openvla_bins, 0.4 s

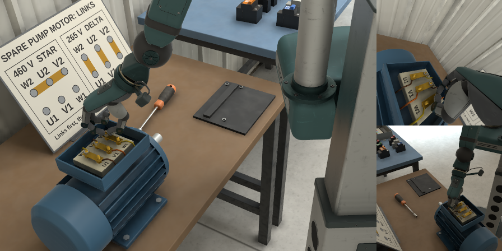R -178 20 1032, 2 79 61, -100 -4 9, 0, tips 18 35 107, 19 55 109, 7 44 70. Base. Camera 868, -6 -77 -64

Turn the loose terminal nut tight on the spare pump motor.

128 128 128 128 128 128 9 128 120 131 126 138 131 128 128 128 128 128 128
